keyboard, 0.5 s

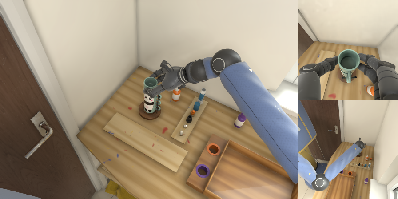R 24 775 655, -62 70 34, 48 0 88, 50, tips 0 -37 177, 15 36 178, -15 37 178. Camera 971, 2 80 60, 100 -2 0

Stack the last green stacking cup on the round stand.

> d1 f5 x1 thumb 0 -17 4 index 0 13 3 middle 0 14 3
